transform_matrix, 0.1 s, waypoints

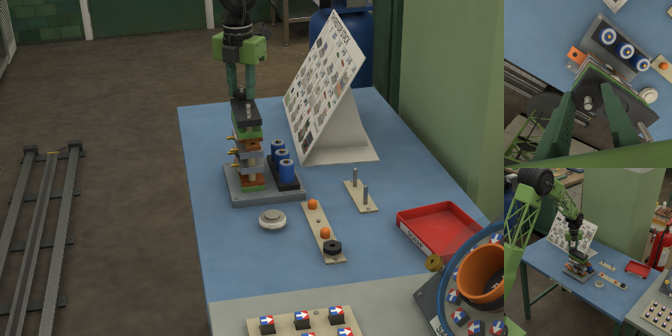R 771 70 201, 0 0 -100, 76 -65 0, 35. Base. Camera 592 -1401 793, 12 88 -46, 99 -16 -5
matrix: 0.647 0.762 0.002 0.771 0.762 -0.647 -0.001 0.070 0.001 0.002 -1.000 0.201; gripper: 0.035
base: 0.000 0.000 0.000

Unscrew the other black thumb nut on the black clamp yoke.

matrix: 0.044 0.999 0.002 0.771 0.999 -0.044 0.001 0.070 0.001 0.002 -1.000 0.202; gripper: 0.000
base: 0.000 -0.001 0.000
